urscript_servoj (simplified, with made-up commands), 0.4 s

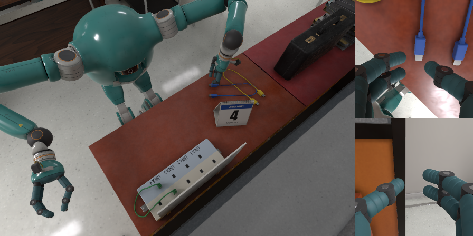R joints 121 120 -93 126 3 -40 -173, 615 -451 168, 98 -14 -11, -13 -99 10, 23, tips 0 -21 146, 12 19 147, -12 19 147. L joints 138 105 -90 122 -64 90 14, 407 311 53, -8 -11 -99, 85 -53 -1, 23, tips 0 22 144, 12 -18 146, -12 -18 146. Torso joints 272. Base. Camera 839 -189 844, -38 27 -89, 54 84 2
right: servoj([2.1055, 2.0861, -1.6283, 2.2063, 0.0580, -0.6973, -3.0181])
right: rq_move(209)
right: set_thumb([0.000, -0.021, 0.146])
right: set_index([0.012, 0.019, 0.147])
right: set_middle([-0.012, 0.019, 0.147])
left: servoj([2.4087, 1.8386, -1.5761, 2.1354, -1.1130, 1.5789, 0.2462])
left: rq_move(209)
left: set_thumb([0.000, 0.022, 0.144])
left: set_index([0.012, -0.018, 0.146])
left: set_middle([-0.012, -0.018, 0.146])
set_torso([0.272])
set_base([0.000, 0.000, 0.0000])

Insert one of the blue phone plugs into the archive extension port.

right: servoj([2.1058, 2.0859, -1.6280, 2.2073, 0.0591, -0.6984, -3.0183])
left: servoj([2.4079, 1.8214, -1.5716, 2.1166, -1.1146, 1.5805, 0.2492])
left: rq_move(223)
left: set_thumb([0.000, 0.018, 0.145])
left: set_index([0.012, -0.014, 0.146])
left: set_middle([-0.012, -0.014, 0.146])
set_base([0.000, 0.000, 0.0001])
